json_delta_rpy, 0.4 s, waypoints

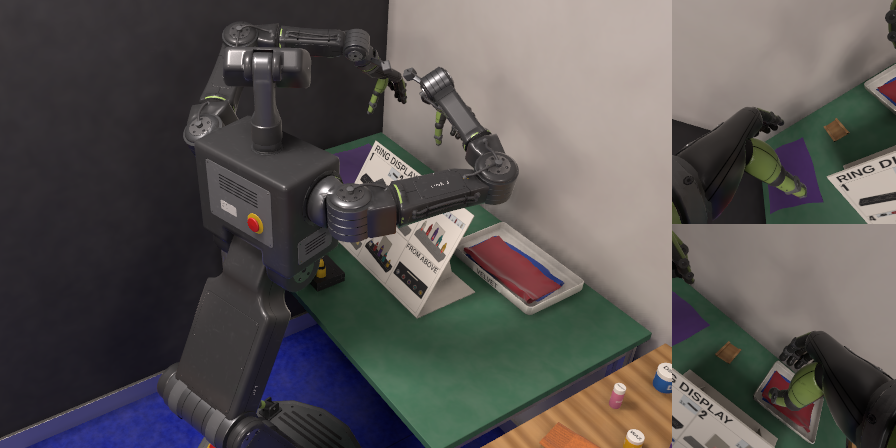R 553 -109 357, 1 11 -99, 100 -10 0, 46, tips 15 16 124, 21 77 125, 4 77 125, -12 78 122, -28 80 109. L 589 118 355, 0 2 -100, -98 20 0, 96, tips 15 11 123, 21 -104 125, 4 -104 126, -12 -105 122, -28 -101 104. Base. Camera -939 -1044 1347, 61 53 -59, 66 -75 1

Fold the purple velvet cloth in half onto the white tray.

{"right": {"position": {"x": -0.8, "y": 1.7, "z": 0.5}, "rotation": {"roll": -0.1, "pitch": -0.1, "yaw": 0.0}, "thumb": {"thumb_x": 0.1, "thumb_y": 0.0, "thumb_z": 0.0}, "index": {"index_x": 0.0, "index_y": 0.1, "index_z": 0.0}, "middle": {"middle_x": 0.0, "middle_y": 0.1, "middle_z": 0.0}, "ring": {"ring_x": 0.0, "ring_y": 0.1, "ring_z": 0.0}, "little": {"little_x": 0.1, "little_y": -0.3, "little_z": -0.1}}, "left": {"position": {"x": -1.0, "y": 1.7, "z": 0.1}, "rotation": {"roll": -0.1, "pitch": -0.1, "yaw": 0.0}, "thumb": {"thumb_x": 0.0, "thumb_y": 0.1, "thumb_z": 0.3}, "index": {"index_x": 0.0, "index_y": -0.2, "index_z": -0.1}, "middle": {"middle_x": 0.0, "middle_y": -0.2, "middle_z": 0.0}, "ring": {"ring_x": 0.1, "ring_y": 0.1, "ring_z": -0.4}, "little": {"little_x": -0.3, "little_y": -1.7, "little_z": -0.5}}, "base": {"forward": -51.4, "left": 85.2, "turn_left": 8.9}}
